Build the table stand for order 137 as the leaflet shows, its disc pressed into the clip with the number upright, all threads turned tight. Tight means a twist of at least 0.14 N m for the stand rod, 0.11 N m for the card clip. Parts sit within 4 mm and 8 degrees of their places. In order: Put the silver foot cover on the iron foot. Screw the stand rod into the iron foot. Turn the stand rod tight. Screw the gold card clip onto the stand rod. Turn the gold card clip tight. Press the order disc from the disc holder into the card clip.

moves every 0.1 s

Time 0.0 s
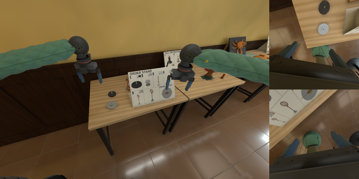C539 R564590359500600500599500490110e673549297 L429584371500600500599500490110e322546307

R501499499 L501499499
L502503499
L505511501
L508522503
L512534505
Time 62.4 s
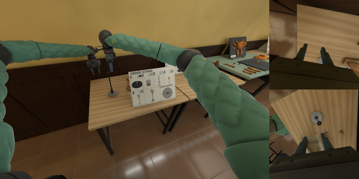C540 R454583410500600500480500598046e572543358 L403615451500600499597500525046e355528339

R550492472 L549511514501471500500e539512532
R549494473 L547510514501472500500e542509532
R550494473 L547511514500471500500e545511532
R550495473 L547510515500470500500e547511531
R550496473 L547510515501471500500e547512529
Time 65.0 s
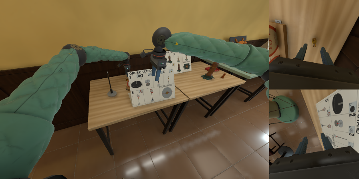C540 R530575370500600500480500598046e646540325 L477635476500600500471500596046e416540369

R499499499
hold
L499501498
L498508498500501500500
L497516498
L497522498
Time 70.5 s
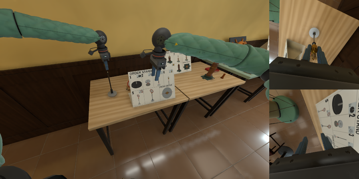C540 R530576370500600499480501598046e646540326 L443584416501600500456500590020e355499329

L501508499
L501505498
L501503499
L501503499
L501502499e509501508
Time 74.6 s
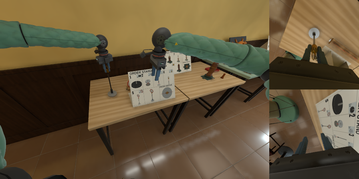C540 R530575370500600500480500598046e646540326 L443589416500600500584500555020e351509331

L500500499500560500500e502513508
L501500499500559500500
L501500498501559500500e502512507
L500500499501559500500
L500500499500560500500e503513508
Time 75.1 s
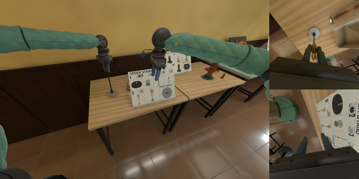C540 R530576370500600500480500598046e646540326 L443589416500600500589500455020e349514331

L500500499500558500500
L501500499501559500500e504511508
L501500499501559500500
L501500499501559501500e505509508
L501500499500560501500
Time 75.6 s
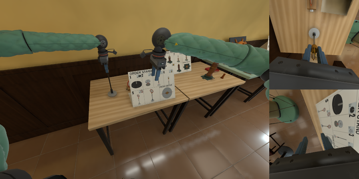C540 R530576370500600500480500598046e646540326 L443589416500600500507500400020e348519332

L501500499500559501500e504509507
L500500499501559500500
L500500499501558500500e503510506
L501500499501558500500e505508507
L501500499501559501500
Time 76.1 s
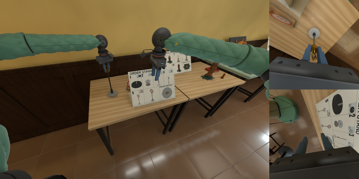C540 R530575370500600500480500598046e646540326 L443589416500600500417500444020e347523333

L501500499501558500500e504510507
L501500499500559500500
L501500499500558500500e505507507
L501500499500559500500
L501500499500555500523e504508506
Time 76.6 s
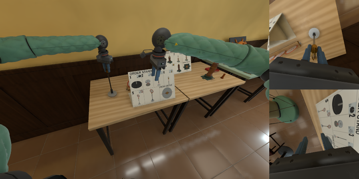C540 R530576370500600500480500598046e646540326 L443589416500600500410500543020e347526333

L501500499500536500500
L501500499500515500500
hold
hold
hold
hold
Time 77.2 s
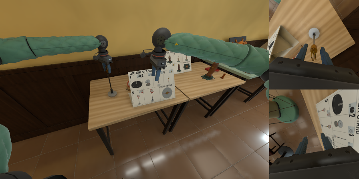C540 R530576370500600500480500598046e646540326 L443590416500600500421500562043e347527333

hold
hold
L501498498501478500500e505498504
L501498498500456500500
L500498498500445500500e507495505
L500498499500444500500
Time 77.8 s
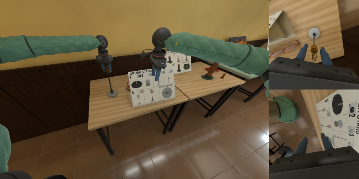C540 R530575370500600500480500598046e646540326 L443590416500600500401500517043e347526333

L501498499500443500500e507495505
L501499498500443500500
L501498499500444500500e507495505
L501497499500445500500
L501498499500443500500e508495506
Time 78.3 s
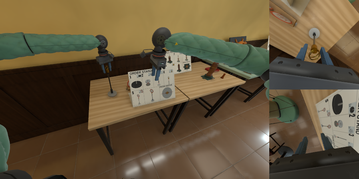C540 R530575370500600499480501598046e646540326 L443589416501600500432501426043e347522332

L501499498500443500500
L501498498500444500500e507495505
L501498498500444500500
L501498499500443500500e509493506
L501498499500443500500
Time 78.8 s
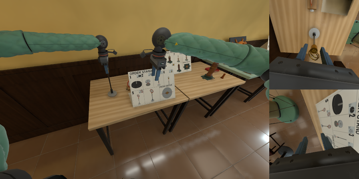C540 R530575370500600500480500598046e646540326 L443590416500600501527500404043e348519332

L501498499500444500500e509493506
L501498499500444500500
L501498499500444500500e509492505
L501499498500444500500
L501497498500444500500e509492505
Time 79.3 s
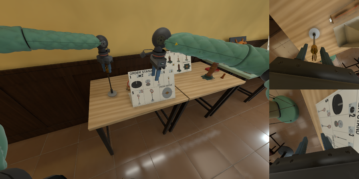C540 R530575370500600499480501598046e646540326 L443589416500600501595500470043e350514332

L501498498500447499500
L501498499500465499500
L500499499500486500500
hold
L501498499500500500460
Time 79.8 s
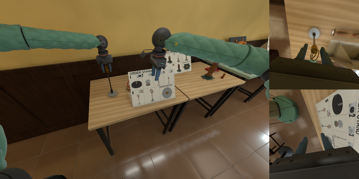C540 R530575370500600499480501598046e646540326 L443590416500600500598500520043e350513331

L501498499500500500460
L501498498500500500460
L501498498500501500465
Le507499506
L501498499500500500500
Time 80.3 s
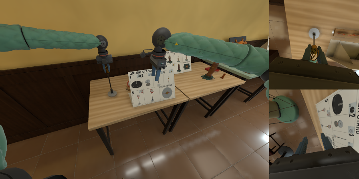C540 R530575370500600499480501598046e646540326 L443590416500600500598500520020e350512331

L501498499500503500500
L501499499500522500500
L501500498500544500500e503512508
L501500498500555500500
L501501498500557500500e503511507
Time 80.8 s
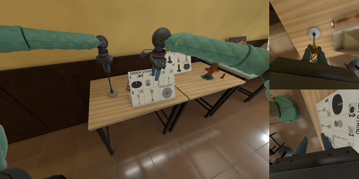C540 R530576370500600500480500598046e646540326 L443590416500600500596500471020e349515332

L500501499500558500500
L500501499500558500500e503511507
L500501499500558500500
L501501498500558500500e503511507
L501501498500557500500
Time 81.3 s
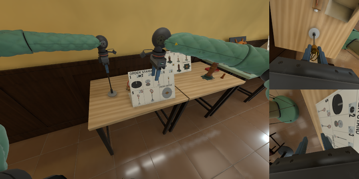C540 R530575370500600500480500598046e646540326 L443590416500600500525500403020e348519332

L501501499500558500500e504509507
L500501499500559500500
L500500499501557500500e504510507
L500500499501558500500
L501500499500558500500e504507506
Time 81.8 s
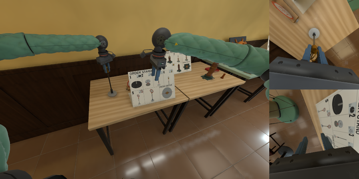C540 R530576371500600500480500598046e646540326 L443590416500600500431500428020e347523333

L501500499500558500500
L501500499501557500500e504508506
L500500499501558500500
L500500499500559500500e504508506
L501500499500558500500
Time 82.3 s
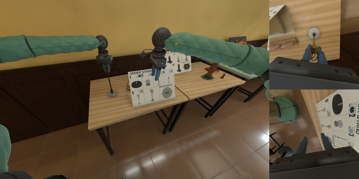C540 R530575370500600500480500598046e646540326 L443590416500600500403500522020e347526333

L501500499501553500523e504507506
L501500499501535500500
hold
hold
L501498498500500500500
hold
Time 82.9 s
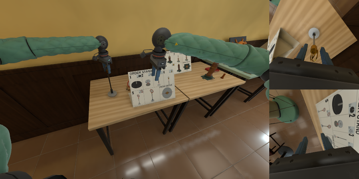C540 R530576370500600499480500598046e646540326 L443590416500600500426500567043e346527333

hold
hold
L501498499500477500500
L501498499500453500500e507498506
L501498499500441500500
L501498499500442500500e507494505
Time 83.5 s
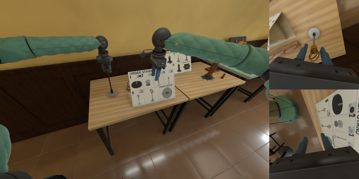C540 R530576370500600499480501598046e646540326 L443590416500600500402500522043e347526333

L501498499500441500500
L501497499500442500500e507494505
L501499498500442500500
L501498499500442500500e507495505
L501498499500442500500
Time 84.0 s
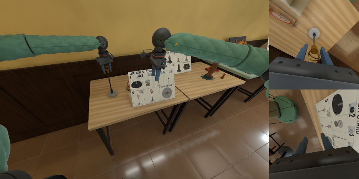C540 R530576370500600500480500598046e646540326 L443591416500600500425500434043e347523333

L501498499500442500500e508494505
L501499498500442500500
L501498498500441500500e508493505
L501497499500441500500
L501497499500442500500e508492505
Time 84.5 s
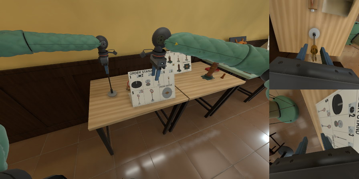C540 R530575370500600500480500598046e646540326 L443590416500600500530500405043e348519332

L501499499500442500500
L501498499500441500500e508493505
L501499498500442500500
L501498499500441500500e509492505
L501498498500441500500
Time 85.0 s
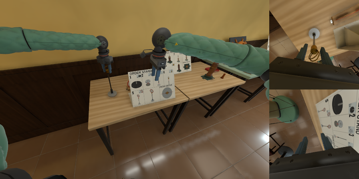C540 R530576370500600499480501598046e646540326 L443591416500600500598500478043e350514332

L501497499500442500500e509492505
L500498499500441499500e509492505
L501498499500442499500
L501499498500441500500e510492505
L501498499500441500500
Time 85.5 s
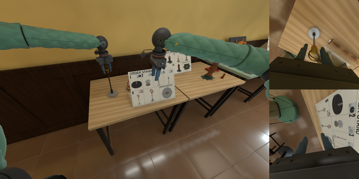C540 R530576370500600500480500598046e646540326 L443591416500600500569500573043e351509331

L501497499500441500500e512488505
L501498498500442500500
L501498498500441500500e512488505
L500499498500444500500
L501497499500465500500
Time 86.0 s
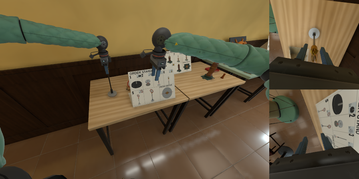C540 R530575370500600500480500598046e646540326 L443590416500600500472500596043e354502330

L501498499500486500500
hold
L501499499500500500460
L501498499500501500460
L501498498500501500463
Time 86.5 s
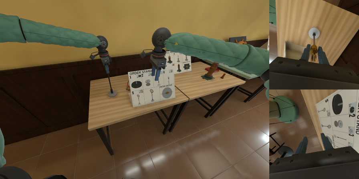C540 R530576370500600499480501598046e646540326 L443590416501600500461500592026e354502330

hold
L501498499500504501500
L501499499500523501500e505506508
L501500499500544500500
L500500499500555500500e500516508
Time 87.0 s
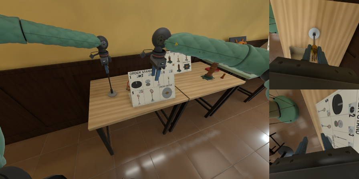C540 R530576370500600500480500598046e646540326 L443591416500600500482500598021e353504331

L500501499500558500500
L501501499501559500500e501514508
L501501499501559500500
L501501499500558500500e502514508
L501501499500558500500
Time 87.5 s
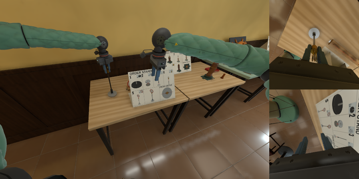C540 R530576371500600500480500598046e646540326 L443591416500600500581500559021e351510332

L501501499501560500500e503513508
L501501499501559500500
L501500499501560500500e502512507
L501500499500559500500
L501500499500558500500e503511507
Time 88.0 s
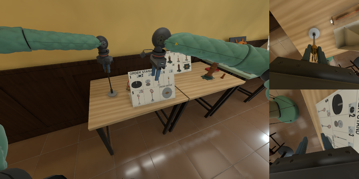C540 R530575371500600500480500598046e646540326 L443591416500600500591500459021e349516332

L501500499500559500500
L501500499501559500500e503511507
L501500499501558500500
L501500499500559500500e504509507
L501500499500559500500
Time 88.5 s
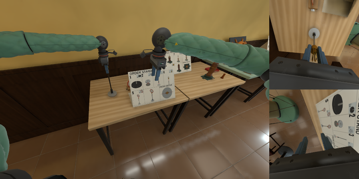C540 R530575370500600500480500598046e646540326 L443591416500600500511500401021e348520333

L501500499501560500500e504509507
L501500499501560500500
L501500499500559500500e504510507
L501500499500559500500e504508506
L501500499501558500500
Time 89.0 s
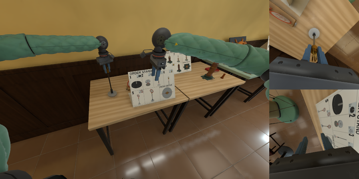C540 R530576370500600500480500598046e646540326 L443591416500600500419500441021e348523333

L501500499501559500500e503510506
L501500499500559500500
L501500499500559500500e504508506
L501500498500558500500
L501500498500555500522e504508506
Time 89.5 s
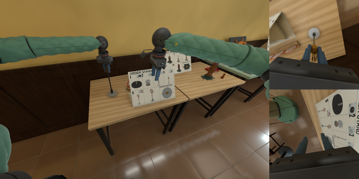C540 R530575370500600500480500598046e646540326 L443591416500600500409500541021e347527334

L501500499500536500500
hold
hold
hold
hold
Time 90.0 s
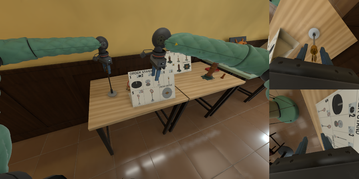C540 R530576370500600499480501598046e646540326 L443591416500600500426500567043e347528333

L501498498500477500500e506498505
L501498498500454500500
L501498499500441500500e507495505
L501499499500442500500
L501498499500442500500e506497505
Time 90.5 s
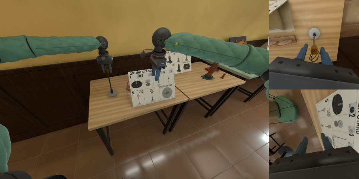C540 R530575370500600499480500598046e646540326 L443591416500600500400500491043e347526333

L501498498500441500500e506497505
L500498498500441500500e507494505
L501498498500442500500
L501498499500441500500e508496506
L501498499500441500500
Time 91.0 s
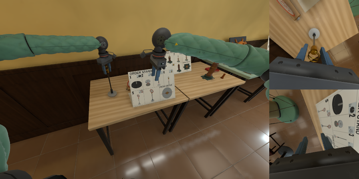C540 R530576370500600500480500598046e646540326 L443591416500600500458500409043e347523333

L501498499500441500500e508493505
L501498499500441500500
L501498499500441500500e509493506
L501498498499441500500
L501498498499441500500e509493506
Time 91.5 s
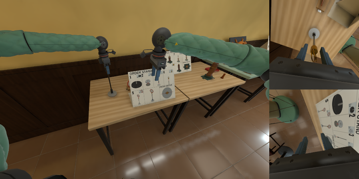C540 R530575370500600500480500598046e646540326 L443591416500600500549500413043e348519332

L501498499500441500500
L501498499500442500500e509492505
L501499498500442500500
L501498499500441500500e509492505
L501498499500441500500
